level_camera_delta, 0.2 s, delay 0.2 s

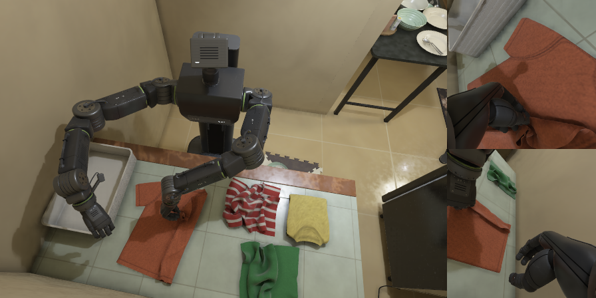R -375 857 153, -17 97 -18, 73 0 -69, 22, tips 13 22 104, 18 57 105, 4 57 105, -11 57 102, -23 58 92. L -166 1014 239, 47 87 -15, 88 -44 19, 0, tips 12 -37 105, 16 -42 105, 1 -41 106, -11 -38 103, -23 -40 92. Base. Camera 1909, 2 89 46, 100 -2 0

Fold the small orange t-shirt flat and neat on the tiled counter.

R500500500t500500500i500500500l500500500 L498505501497499496500t504474488i501514494m503508496l500500500 B500500500
